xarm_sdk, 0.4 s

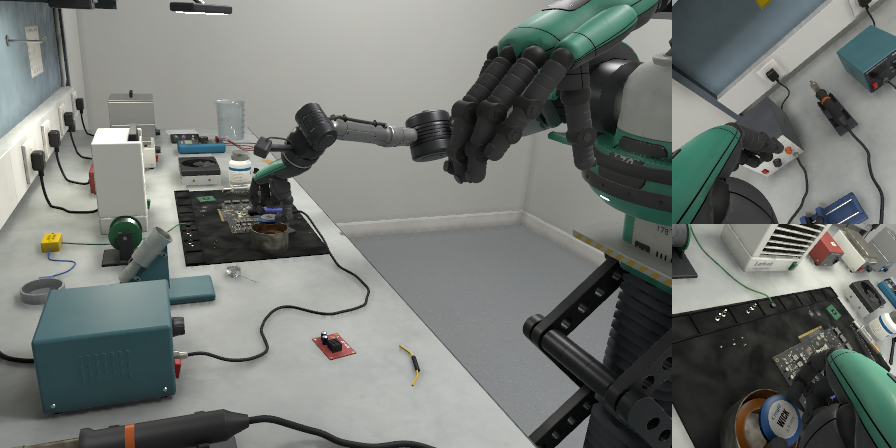R 584 -357 906, 0 0 -100, 47 -88 0, 21, tips 16 22 107, 17 72 107, 6 45 66, -10 41 59, -22 41 53. L 506 270 1172, 0 0 -100, -100 0 0, 96, tips 15 12 123, 21 -106 124, 4 -106 125, -13 -107 122, -28 -104 102. Camera 784 639 1268, -30 -89 -34, -95 30 4
right.set_servo_cartesian([583.6, -357.0, 906.1, 179.9, 0.3, 27.8])
right.set_gripper_position(190)
right.move_thumb(16.1, 21.6, 106.5)
right.move_index(16.7, 71.5, 107.3)
right.move_middle(6.0, 44.6, 65.7)
right.move_ring(-10.4, 41.5, 58.7)
right.move_little(-21.6, 40.6, 53.1)
left.set_servo_cartesian([505.7, 270.4, 1171.9, 179.9, 0.0, -90.0])
left.set_gripper_position(850)
left.move_thumb(15.1, 12.0, 123.1)
left.move_index(21.1, -105.7, 124.2)
left.move_middle(4.0, -106.2, 125.3)
left.move_ring(-12.5, -106.9, 121.5)
left.move_little(-28.1, -104.4, 102.2)

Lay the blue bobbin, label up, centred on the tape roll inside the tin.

right.set_servo_cartesian([583.6, -355.0, 898.4, 180.0, 0.4, 27.8])
right.set_gripper_position(56)
right.move_thumb(16.4, 24.4, 105.4)
right.move_index(17.1, 67.3, 106.1)
right.move_middle(6.0, 44.7, 65.7)
right.move_ring(-10.6, 41.7, 58.5)
right.move_little(-21.2, 40.5, 53.0)
left.set_servo_cartesian([505.7, 270.2, 1172.0, 180.0, 0.0, -90.0])
